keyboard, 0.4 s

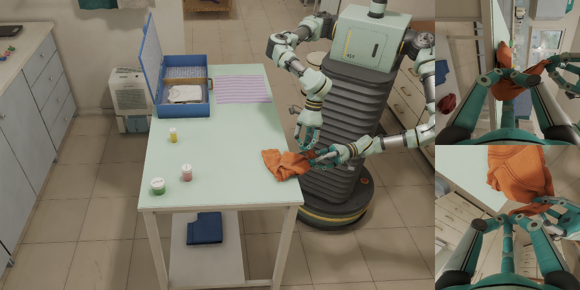R 323 875 983, -11 94 -31, 98 15 11, 0, tips 0 -7 147, 6 7 147, -6 5 147. L 378 975 1002, -95 9 -29, 7 -86 -50, 0, tips 0 6 148, 5 -2 148, -6 -2 149. Base. Camera 1855, 0 66 75, 100 1 0

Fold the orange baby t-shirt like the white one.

R> d2 r1 z46 L> d2 r1 z56 B -7 5 0.0
